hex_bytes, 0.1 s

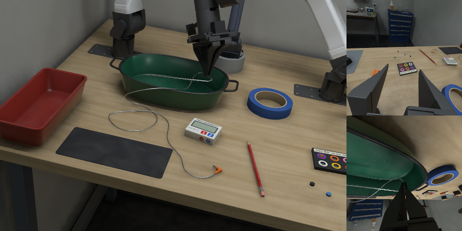R 136 508 985, 23 86 -45, 90 -2 44, 3. L 491 437 830, -47 34 -82, -85 7 51, 75. Camera 579, 6 55 83, 99 -10 0

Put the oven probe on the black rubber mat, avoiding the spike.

7B77D979781880F813FFF800800800800800800000
